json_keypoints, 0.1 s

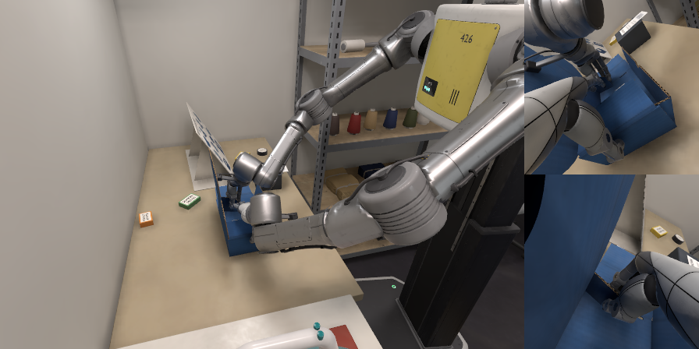R 702 -169 36, 15 12 -98, 15 -98 -9, 0, tips 18 45 133, 27 61 137, 6 57 134, -11 51 130. L 636 29 69, 13 -10 -99, -25 96 -13, 104, tips 14 -23 133, 28 -152 108, 4 -156 117, -19 -152 110. Base. Camera 643 725 700, -6 -86 -51, -100 7 0
{"right": {"points": [684.0, -183.3, 154.2, 700.6, -159.3, 37.4, 703.6, -179.0, 35.5], "thumb": [17.7, 44.8, 133.1], "index": [26.6, 60.5, 137.3], "middle": [6.5, 56.8, 133.8], "ring": [-10.9, 51.2, 130.1]}, "left": {"points": [620.0, 40.5, 187.5, 620.6, 88.0, 61.1, 651.3, -30.7, 77.1], "thumb": [14.1, -22.8, 133.0], "index": [27.7, -152.1, 107.5], "middle": [4.1, -156.3, 117.3], "ring": [-18.6, -151.7, 109.6]}, "base": [0.0, 0.0, 0.000]}

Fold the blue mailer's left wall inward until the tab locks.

{"right": {"points": [684.9, -182.1, 148.8, 700.6, -157.7, 31.9, 703.7, -177.4, 29.9], "thumb": [26.7, 66.7, 123.2], "index": [21.8, 41.1, 129.5], "middle": [6.3, 53.3, 132.5], "ring": [-11.5, 48.9, 129.2]}, "left": {"points": [606.4, 39.3, 187.8, 614.2, 86.9, 61.7, 635.5, -33.8, 78.2], "thumb": [14.3, -22.4, 133.1], "index": [27.6, -153.7, 105.7], "middle": [4.1, -161.2, 113.8], "ring": [-18.6, -156.0, 105.7]}}
